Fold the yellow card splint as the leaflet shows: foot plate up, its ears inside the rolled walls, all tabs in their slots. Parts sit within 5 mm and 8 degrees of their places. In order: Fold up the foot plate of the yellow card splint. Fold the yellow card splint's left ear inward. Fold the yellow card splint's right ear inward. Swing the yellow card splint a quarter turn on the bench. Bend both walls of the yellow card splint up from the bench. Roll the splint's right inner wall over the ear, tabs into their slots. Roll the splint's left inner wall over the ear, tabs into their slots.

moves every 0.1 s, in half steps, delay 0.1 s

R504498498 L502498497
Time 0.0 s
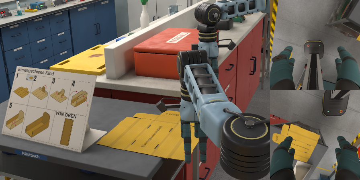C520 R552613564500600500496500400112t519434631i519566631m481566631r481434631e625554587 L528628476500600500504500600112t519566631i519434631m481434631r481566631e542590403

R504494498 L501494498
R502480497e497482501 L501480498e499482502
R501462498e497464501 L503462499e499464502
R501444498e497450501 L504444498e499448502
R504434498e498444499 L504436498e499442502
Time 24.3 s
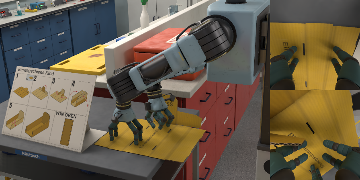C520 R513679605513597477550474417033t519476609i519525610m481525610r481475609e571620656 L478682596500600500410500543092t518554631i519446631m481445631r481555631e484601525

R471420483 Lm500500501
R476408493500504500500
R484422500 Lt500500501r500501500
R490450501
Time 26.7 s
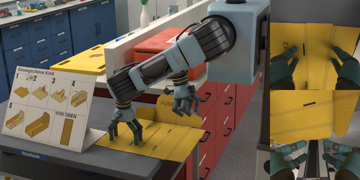C520 R544665604522596480557504582034t519475609i519525610m481525610r481475609e580609671 L478682596500600500410500543093t519554631i519446631m481446631r481555631e484601525

R582534597492464505500
R566556585502480513500 Lt500501500
R545576561508488521500
R522576529513494526500
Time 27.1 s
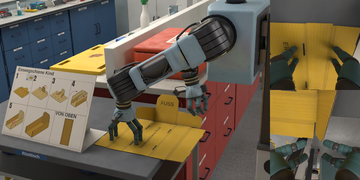C520 R556672618521596481538510592034t519475609i519525610m481525610r481475609e595600679 L478682596500600499410500543093t519554631i519446631m481446631r481555631e484601525

R507562504513498526500 Lr500499501
R495536481512500523500
R486514464509502519500
R480500451505506512500
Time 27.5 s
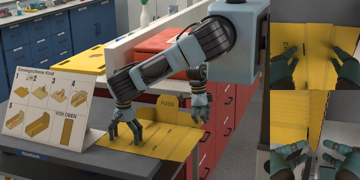C520 R557681619508599488535509593034t519475609i519525610m481525610r481475609e601600678 L478682596500600500410500543093t519554631i519446631m481446631r481555631e484601525

R474496443500512507500
R463496436495524504500 Li500500501m500501501
R453496435491538507500
R436496435490552508500i500500499
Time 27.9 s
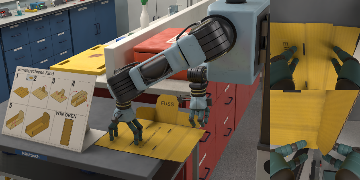C520 R553681610502599488542510590034t519475609i519525610m481525610r481475609e598606675 L478682596500600500410500543093t519554631i519446631m481446631r481555631e484601525

R421496437488562512500i500499499
R406496447490570517500
R395496457491576520500 Li500501500m500501500
R390496474496578519500 Lr500499500
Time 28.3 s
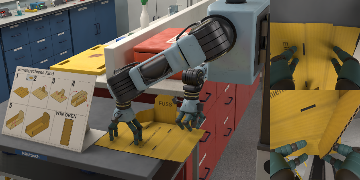C520 R540680601490598483569519570034t519475609i519525609m481525610r481475609e593614669 L478682596500600500410500543093t519554631i519446632m481446631r481555631e484601525

R386496488500578516500 Li500500499
R387496507503572511500
R392498522501564505500
R400498539501550503500
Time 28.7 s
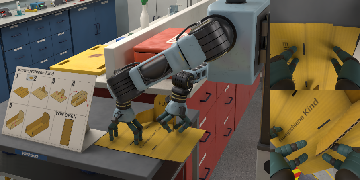C520 R521680599477597490590525535034t519475609i519525609m481525610r481475609e587621661 L478682596500600500410500543093t519554631i519446631m481446631r481555631e484601525

R410498549501536503500 Li500500501r500498501
R426498558502524501500
R437498563502518501500
R452498565502514501500
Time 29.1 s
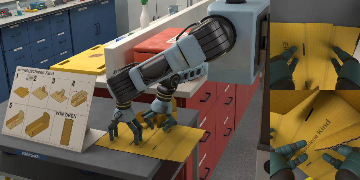C520 R507680607475597495595525516034t519475609i519525609m481525610r481475609e580622658 L477682596500600500410500543093t519554631i519445631m481445631r481554631e484601525

R461498558502512501500
R468500527500506500500
R469500493500500500500 Lt500501500
R473492463500496500500
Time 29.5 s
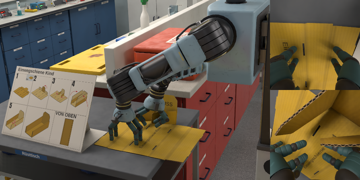C520 R501680615475597497596525510034t519475609i519525609m481525610r481475609e578620659 L477682596500600500410500543093t519554631i519445631m481445631r481554631e484601525

R479480448500494500500
R490456450500494500500 Lm500502501r500499500
R497436461
R501444475
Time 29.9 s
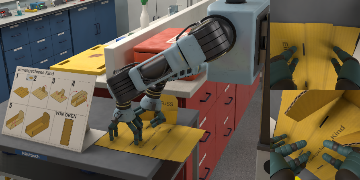C520 R498675608475597496596525513034t519475609i519525609m481525610r481475609e573621656 L477682596500600500410500543093t519554631i519445631m481445631r481554631e484601525

Lt500502500
R500488493500498500500 Li500501501
R499496497
hold
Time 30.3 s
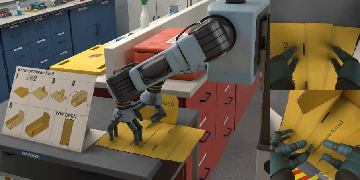C520 R498670606475597496596526514034t519475609i519525609m481525610r481475609e571620656 L478682596500600500410500543093t519554631i519446631m481445631r481554631e484601525

hold
hold
R517478515501490498500
R535456532499484495500
R552432554495484492500
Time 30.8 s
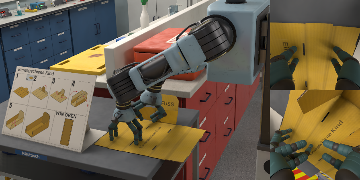C520 R499669606475597495595526515034t519475609i519525609m481525610r481475609e572620656 L478682596500600500410500543093t519554631i519446631m481446631r481555631e484601525

R560424563490496489500 Lm500502500
R555438565480534486500
R545460561471576483500
R534478557465608477500
